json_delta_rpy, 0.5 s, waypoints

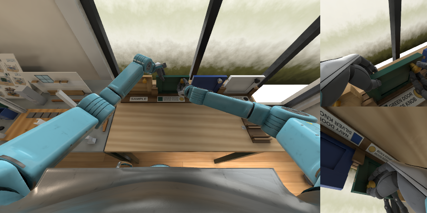R 613 -142 163, 100 0 0, 0 41 -91, 18, tips 12 30 124, 24 62 125, 6 65 126. L 648 -19 171, 0 -42 -91, -100 0 0, 13, tips 15 -33 124, 25 -60 126, 6 -61 125. Base. Head 0 56. Camera 114 0 632, 56 0 -83, 0 -100 0

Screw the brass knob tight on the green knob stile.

{"right": {"position": {"x": 0.6, "y": 0.8, "z": 0.8}, "rotation": {"roll": 4.3, "pitch": 0.0, "yaw": 0.1}, "grip": 0.04, "thumb": {"thumb_x": 1.8, "thumb_y": 0.3, "thumb_z": 0.1}, "index": {"index_x": 0.0, "index_y": -1.2, "index_z": 0.0}, "middle": {"middle_x": -0.6, "middle_y": -0.9, "middle_z": 0.3}}, "left": {"position": {"x": -0.4, "y": 0.3, "z": -1.5}, "rotation": {"roll": 0.1, "pitch": 0.0, "yaw": -0.1}, "grip": 0.00, "thumb": {"thumb_x": 0.0, "thumb_y": -28.0, "thumb_z": -11.0}, "index": {"index_x": -4.0, "index_y": 18.0, "index_z": -7.0}, "middle": {"middle_x": -0.3, "middle_y": 10.1, "middle_z": -4.1}}, "base": {"forward": 0.0, "left": 0.1, "turn_left": 0.0}}
